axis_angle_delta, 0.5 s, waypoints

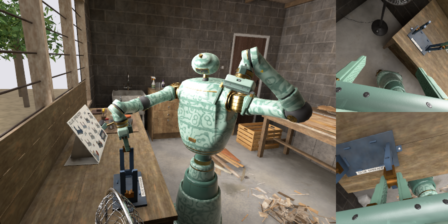R 586 -85 176, -16 10 -98, -52 -85 0, 21. L 378 329 442, 40 -13 -91, 5 -99 16, 110. Base. Camera 1073 660 616, -69 -67 -27, -70 71 4

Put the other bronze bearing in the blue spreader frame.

right position: -0.1 0.2 -2.7; rotation: -0.51 -0.86 0.00 13.3; gripper: 2.0
left position: 0.0 0.0 0.0; rotation: -0.75 -0.09 -0.65 0.7
base: 0.0 0.0 0.0
